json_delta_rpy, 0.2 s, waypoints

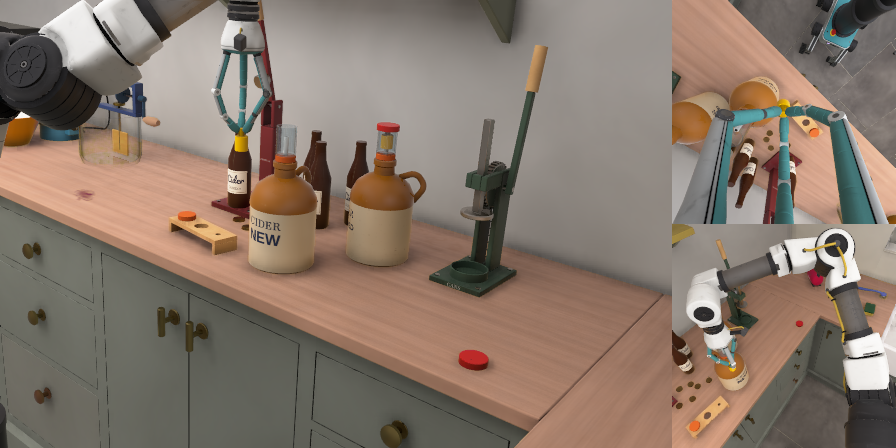R 482 -287 299, 0 0 -100, 17 99 0, 6, tips 0 -11 198, 7 5 198, -8 5 198. Camera -819 -858 598, 91 26 -33, 29 -95 7

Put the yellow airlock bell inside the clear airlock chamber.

{"arm": {"position": {"x": 28.7, "y": -28.4, "z": 57.7}, "rotation": {"roll": 0.1, "pitch": 0.1, "yaw": 0.0}, "grip": 0.02, "thumb": {"thumb_x": 0.0, "thumb_y": 13.1, "thumb_z": -4.4}, "index": {"index_x": -17.5, "index_y": -10.3, "index_z": -7.6}, "middle": {"middle_x": 16.5, "middle_y": -9.9, "middle_z": -7.1}}}
